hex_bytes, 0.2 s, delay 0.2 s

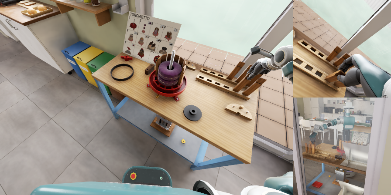R 556 429 444, 0 100 0, 55 0 83, 5, tips 15 37 125, 24 57 125, 6 56 126, -10 40 60, -21 39 54. Base. Camera 574, 0 81 58, 100 0 0

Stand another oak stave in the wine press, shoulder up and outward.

7FF80275F800800800FFF800800800800800800800800800800800800800800800800800800
